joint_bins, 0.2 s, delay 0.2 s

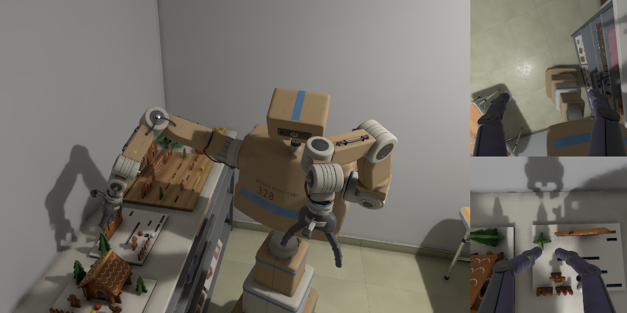R joints -42 134 13 91 -59 11 -72, 391 -590 148, 7 -35 -94, -97 -23 1, 20, tips 0 -19 146, 0 18 146. L joints 156 -2 -145 73 -67 76 -124, 399 187 400, 0 0 -100, 0 -100 0, 126, tips 0 75 146, 0 -74 147. Torso joints 538. Base. Camera 1103 314 1094, -76 -39 -51, -47 88 3

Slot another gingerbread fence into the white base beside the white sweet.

171 108 102 153 111 122 144 41 128 128 128 128 128 128 127 128 128 128 128 127 128 255 128 128 128 128 128 128 129 128 128 128
